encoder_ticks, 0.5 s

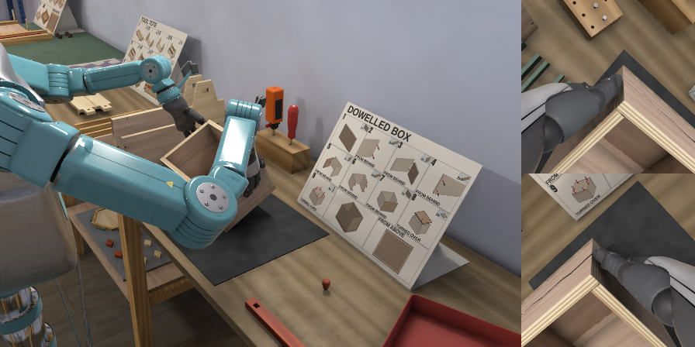R joints 57 31 -53 91 68 -76 128, 535 -69 170, 6 89 -44, 28 -44 -85, 26, tips 67 90 86, 31 127 112, 5 135 118. L joints 58 31 -54 90 69 -75 126, 537 67 170, 4 -90 -44, -30 -43 85, 27, tips 68 -89 85, 31 -127 111, 6 -136 118. Torso joints 398. Base. Camera -76 -989 739, 53 70 -48, 80 -60 1
2694,2402,1448,3087,2816,1184,3503,26,67,90,86,31,127,112,5,135,118,2708,2401,1433,3071,2835,1196,3478,27,68,-89,85,31,-127,111,6,-136,118,398,0,0,2048

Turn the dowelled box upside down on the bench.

2556,2486,1450,3332,2572,1362,3562,9,68,86,89,31,106,121,6,113,129,2573,2487,1436,3319,2592,1373,3544,11,70,-84,89,31,-105,121,7,-113,128,399,0,0,2048
